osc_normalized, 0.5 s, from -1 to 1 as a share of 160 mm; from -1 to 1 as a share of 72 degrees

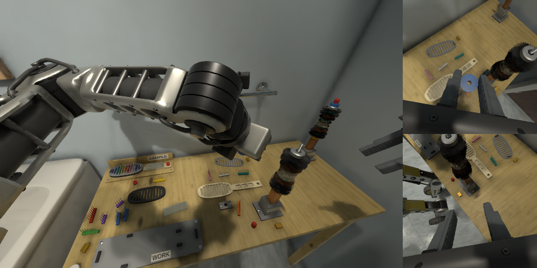R 409 -299 1035, 4 57 -82, 100 -7 0, 42. L 392 -27 1033, 58 -33 -74, -50 -87 0, 26. Base. Camera 126 19 1246, 80 17 -58, 21 -98 0

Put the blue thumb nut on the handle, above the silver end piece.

[0.000, 0.000, 0.000, 0.000, 0.000, 0.000, 0.24, -0.199, -0.524, 0.235, 0.000, 0.000, 0.000, 0.60, 0.000, 0.000, 0.000]
